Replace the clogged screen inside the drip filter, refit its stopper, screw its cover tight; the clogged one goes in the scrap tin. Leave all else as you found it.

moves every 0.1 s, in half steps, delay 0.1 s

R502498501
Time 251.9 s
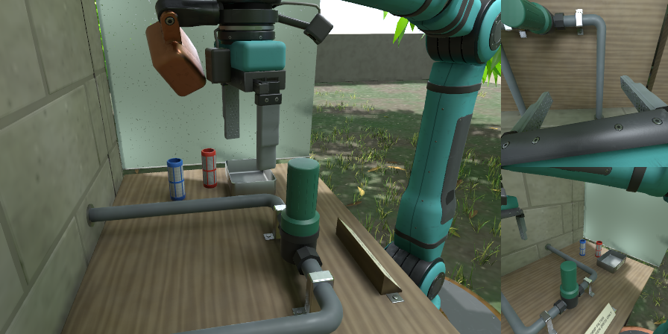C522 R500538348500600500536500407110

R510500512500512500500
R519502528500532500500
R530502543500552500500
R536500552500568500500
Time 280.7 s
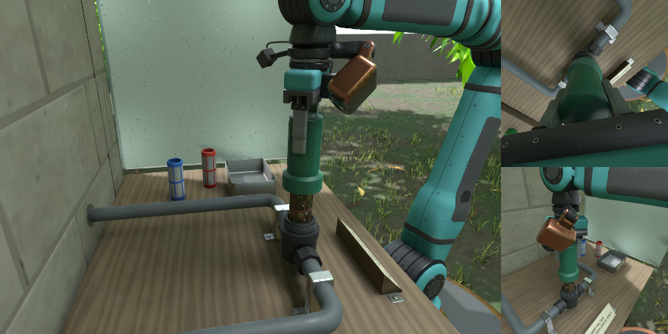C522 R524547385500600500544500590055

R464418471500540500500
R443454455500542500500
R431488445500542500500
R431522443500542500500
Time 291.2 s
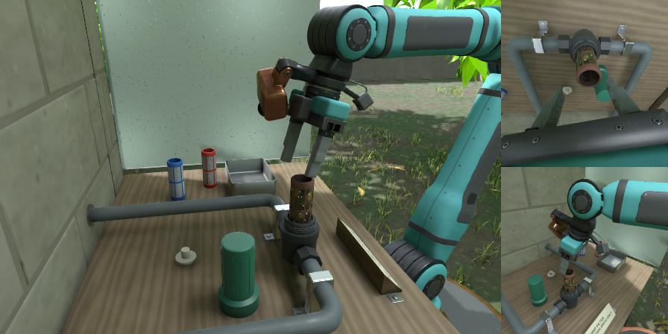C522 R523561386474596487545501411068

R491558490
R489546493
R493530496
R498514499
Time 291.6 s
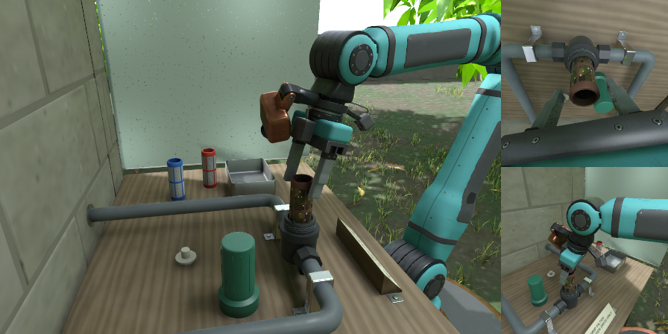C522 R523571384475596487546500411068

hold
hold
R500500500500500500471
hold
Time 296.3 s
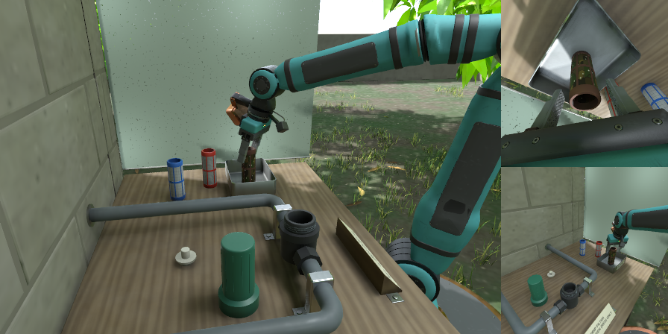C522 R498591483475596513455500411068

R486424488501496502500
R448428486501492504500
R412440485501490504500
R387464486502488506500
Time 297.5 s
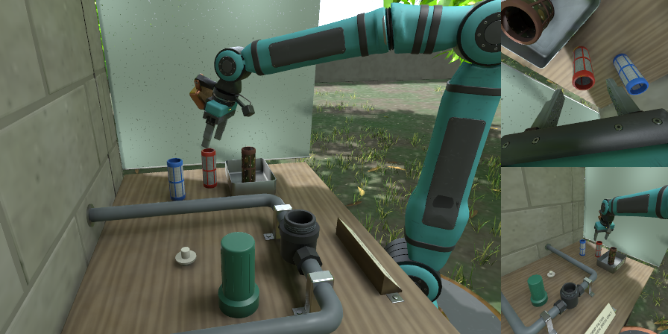C522 R472579479469594512464500407068

R499514502
R493530506
R486550508
R482556510
R484552509
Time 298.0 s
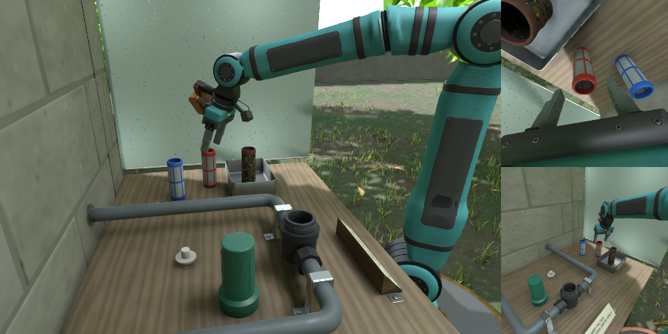C522 R471584480469594512464500407068

R489540505
R494524502
R498514501
hold
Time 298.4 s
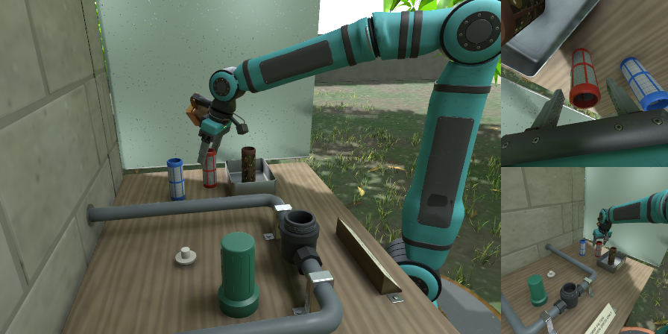C522 R468593481469594512464500407068

hold
hold
R502498499500500500471
hold
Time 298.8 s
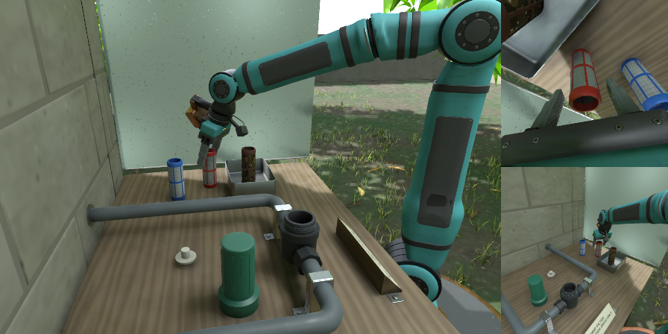C522 R468594481469594512464500407068

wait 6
R501496498
hold
hold
R504496499
hold
hold
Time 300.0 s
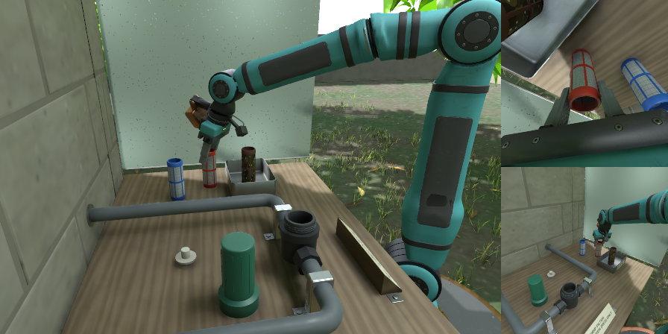C522 R467594481469594512464500407042

R503472497500498500495
R506446492500496500500
R517418472500490500500
R527406452500486500500
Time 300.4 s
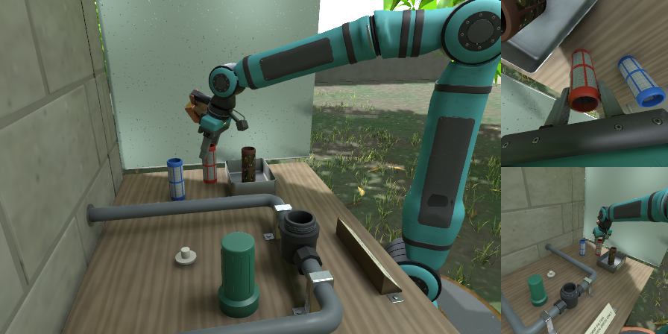C522 R468588480469594511466500406042

R541406427500480500500
R549414412500478500500
R556428402500474500500
R559438397498474501500
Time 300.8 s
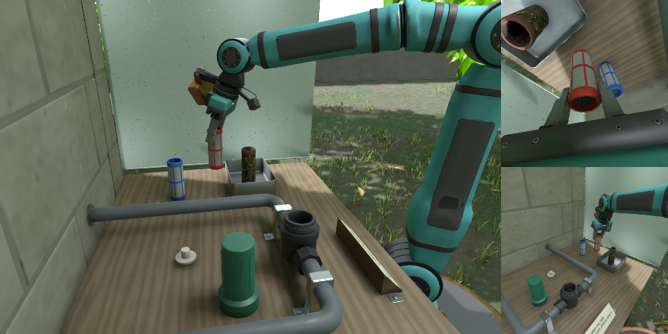C522 R475572467468594508477501403042

R562448392498472501500
R563454389498472501500
R564460387500470500500
R564462387498470501500
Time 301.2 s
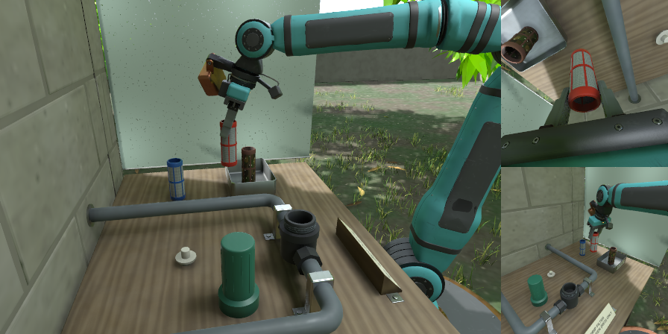C522 R486563448467594502495501400042

R564466387498468499500
R564470387498468499500
R566476384499470498500
R567480384498470501500
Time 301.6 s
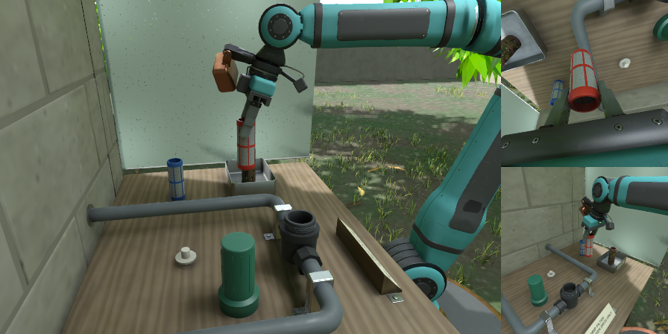C522 R497557427467594496514501401042

R567484384498472501500
R567488384498472499500
R567492384498474499500
R566500384498474499500
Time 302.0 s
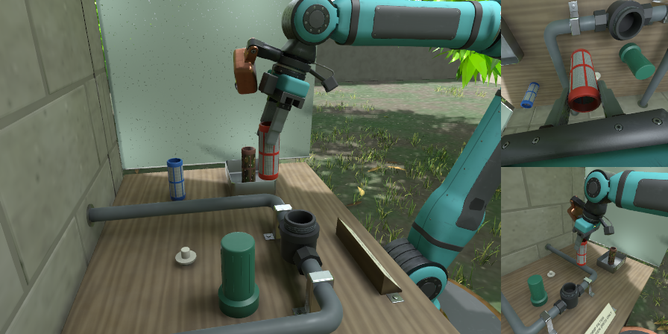C522 R510554406468594491531501405042

R563510389498478499500
R556522400498482499500
R541530427498486499500
R524532455
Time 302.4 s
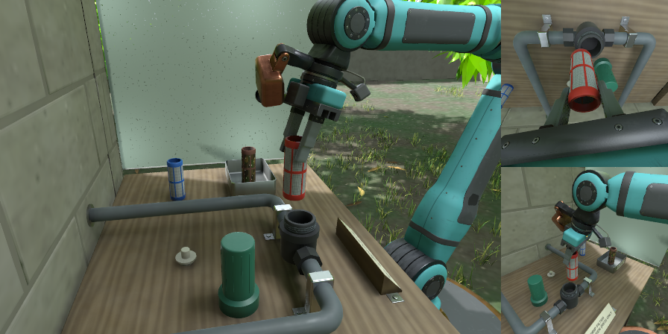C522 R520556387470594486543501410042

R511524482
R505512494500498500500
R502502499
hold
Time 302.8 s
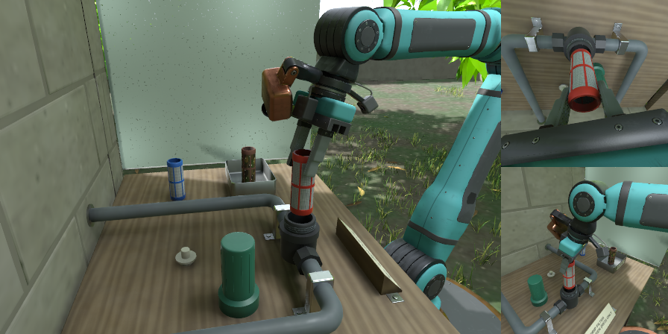C522 R522560384471594485546500411042

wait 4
R501500502
hold
hold
R500498500
hold
R500500500
R502508499
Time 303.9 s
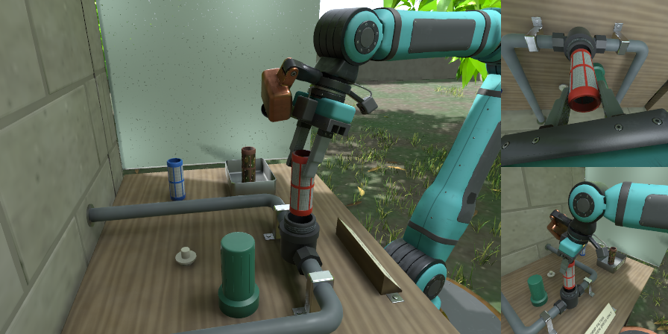C522 R522561384471594485546500411042

R502520499
R502526499
R502530501
R502532501
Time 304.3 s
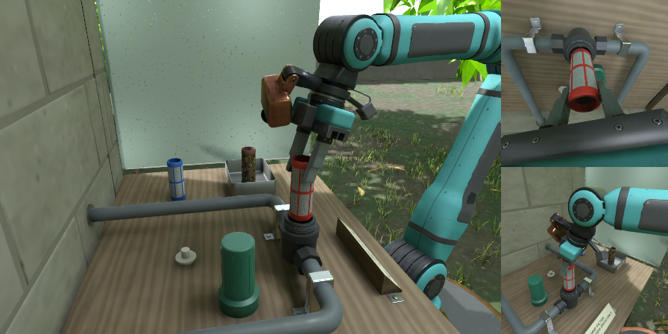C522 R522564383471594485546500411042

R502538501
R500536500
R500528500
R502516499
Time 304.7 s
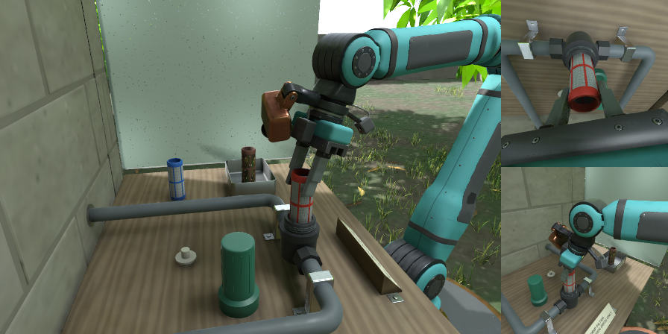C522 R522570384471594485546500411042

hold
hold
hold
R501498502500500500527
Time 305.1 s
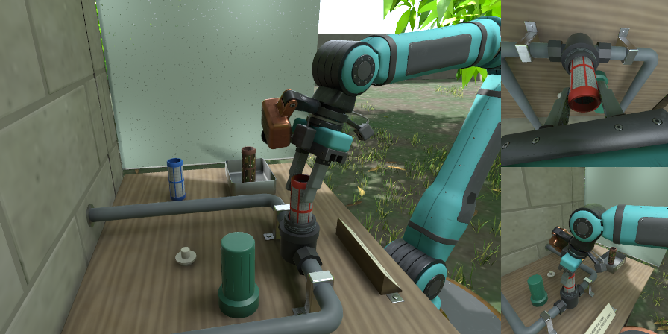C522 R522573383471594485546500411042

hold
hold
hold
R502496499
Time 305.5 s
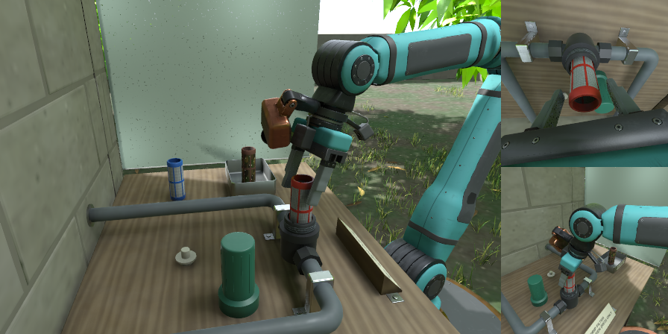C522 R522573384471594485546500411069

R507478502
R512456507
R512438513
R498436515500502500500
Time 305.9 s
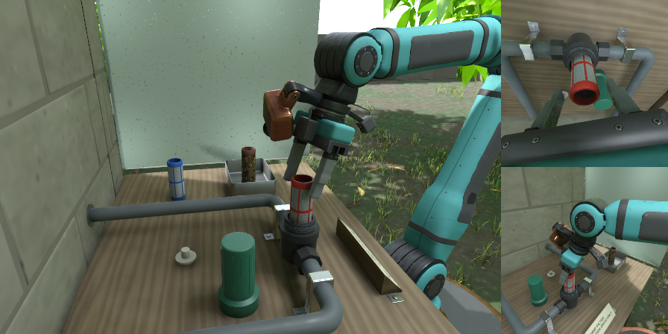C522 R524568384471594485546500411069

R463456517500504500500
R429482519500506500494
R401512517500508500500
R388532517500510500491
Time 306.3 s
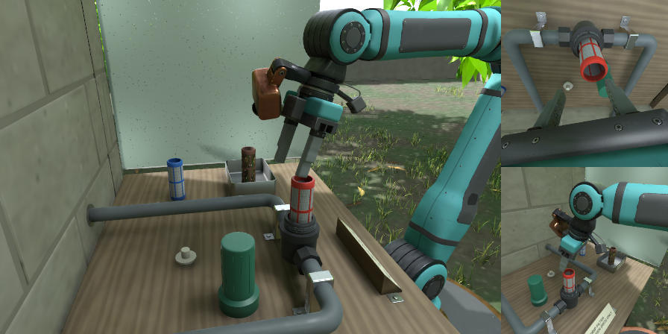C522 R516561387470594486544500410063

R386548515500512500500
R389558514500512500493
R397566510500512500500
R400572507501512502494
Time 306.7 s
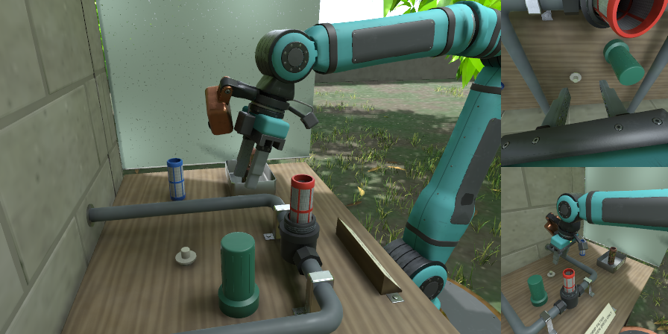C522 R495570390470595487537499407048

R407580505501512502500
R413588503501512502500
R425594501501512502500
R439592497501510502500
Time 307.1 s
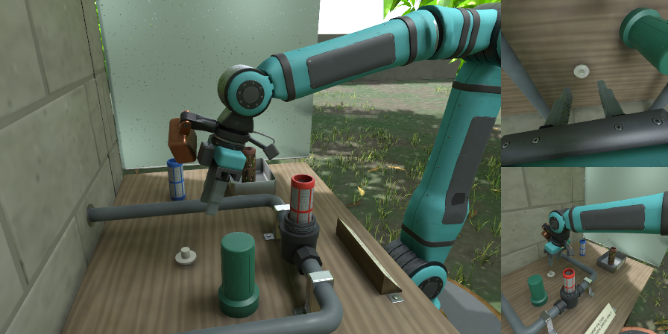C522 R478585391469595490530500405042

R458576498
R474554497
R489530497500502500500
R498512499
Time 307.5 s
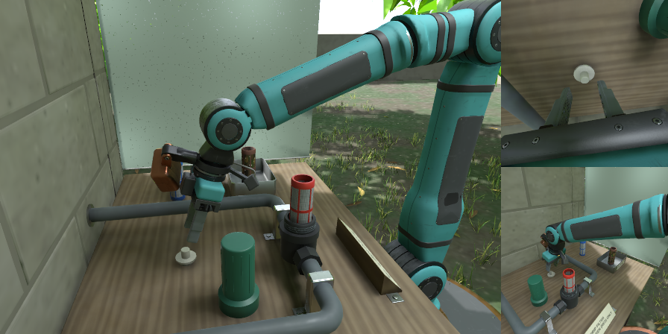C522 R470599390468594491527500404042

hold
hold
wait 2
R496516499
R491534497
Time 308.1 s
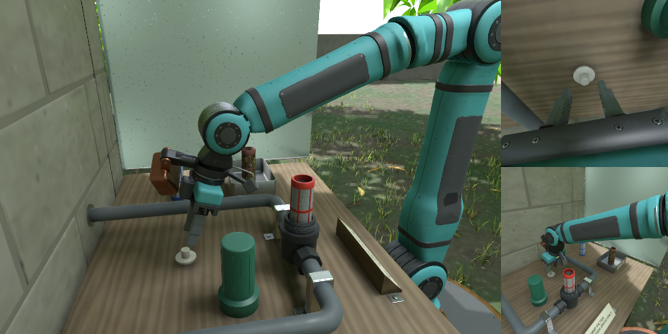C522 R470600390469595492526500403042

R486546496
R488542495
R493532498
R496518499
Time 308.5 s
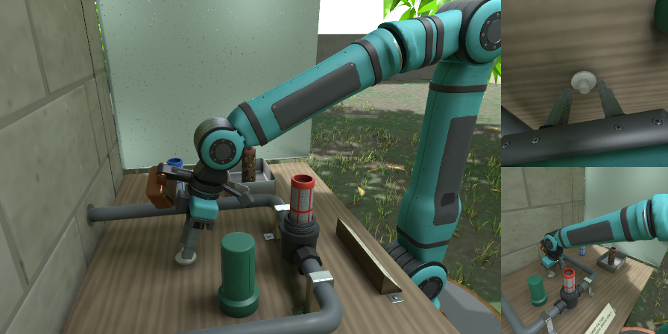C522 R467608389469595492526500403042

R498506501
R500500500
hold
R502498499500500500460
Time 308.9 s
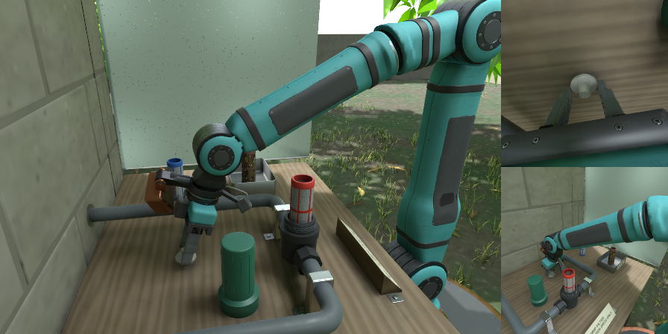C522 R467610389469595492526500403042

R502498499500500500460
R502498499500500500466
hold
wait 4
R502472501
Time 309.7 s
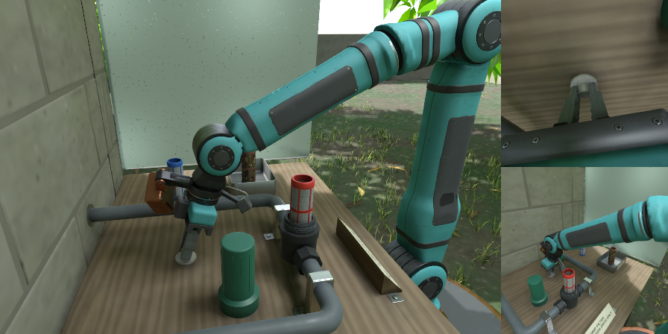C522 R467610389469595492526500403016

R504446501501498502500
R513410500501496502500
R522390498500494500500
R536378495500492500500
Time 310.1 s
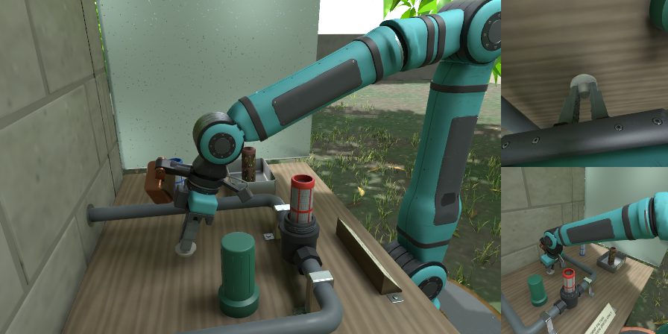C522 R467602389468594491527500404016

R551380495500492500500
R567386494500490500500
R577392494500490500500
R586400493499490498500
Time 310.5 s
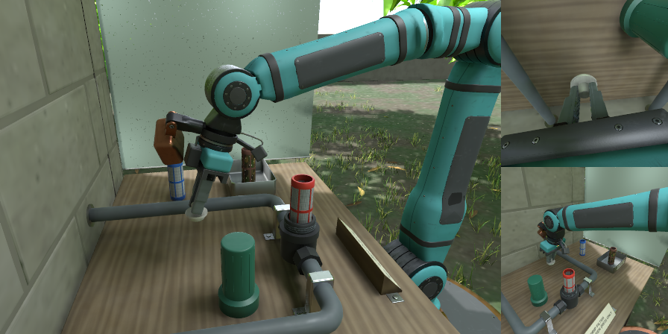C522 R476580388469594490532501405016

R594406493499490498500
R602416490499488498500
R608424491500488500500
R614434491500490500500
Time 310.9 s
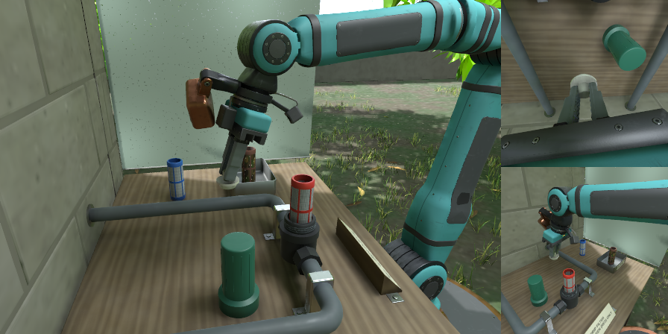C522 R492563387470595488538500408016

R618446490500492500500
R618466490499492498500
R608488491499492498500
R577514494
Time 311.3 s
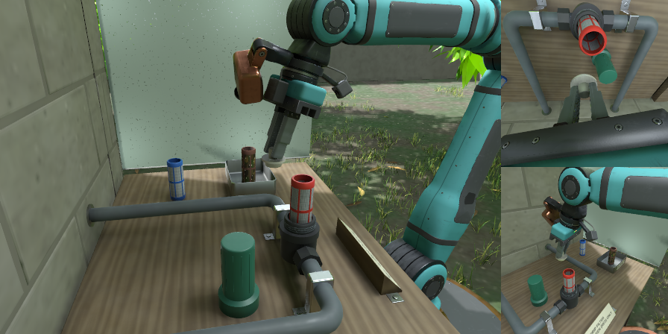C522 R513553385470594486544501410016

R545528497
R518524499
R506512500
hold
